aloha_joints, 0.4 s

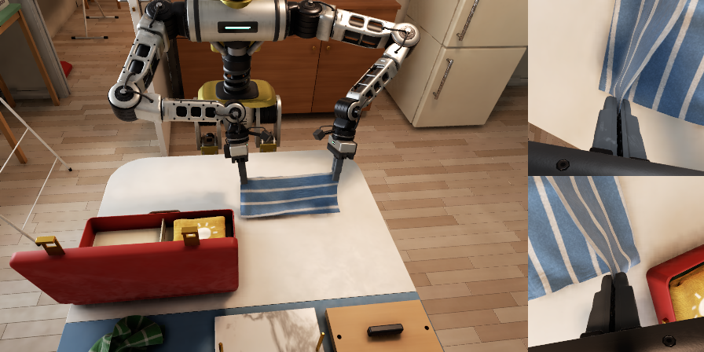R joints 65 21 -96 110 39 -80 8, 398 -4 98, 39 10 -92, 92 -7 39, 2. L joints 78 72 -110 120 50 -47 -26, 405 280 97, 39 -12 -91, -92 -2 -39, 2. Torso joints 473. Base. Camera 1170 -54 841, -72 10 -68, 11 99 3
[1.356, 1.260, -1.923, 2.094, 0.880, -0.816, -0.456, 0.02, 1.133, 0.371, -1.668, 1.926, 0.686, -1.400, 0.134, 0.02, 0.473, 0.000, 0.000, 0.000]

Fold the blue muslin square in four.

[1.180, 1.331, -1.936, 2.192, 0.422, -0.740, -0.162, 0.03, 1.045, 0.345, -1.778, 2.011, 0.416, -1.487, 0.306, 0.00, 0.473, 0.000, 0.000, 0.000]
